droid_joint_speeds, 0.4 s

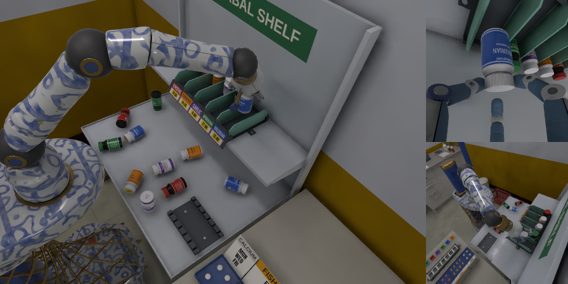R joints 25 37 2 69 41 56 -130, 704 -137 1132, 56 37 -74, -7 92 40, 37, tips 0 -26 146, 28 16 148, -18 11 147. Torso joints 569. Base. Camera 142 -658 1728, 42 50 -76, 81 -59 5

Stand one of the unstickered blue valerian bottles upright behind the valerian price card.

[-0.01, 0.08, -0.01, -0.11, -0.03, 0.04, 0.03, 0.85, 0.000, 0.000, 0.000, 0.000, 0.000, 0.000, 0.000, 0.000, 0.000, 0.000, 0.000, 0.000, 0.000]
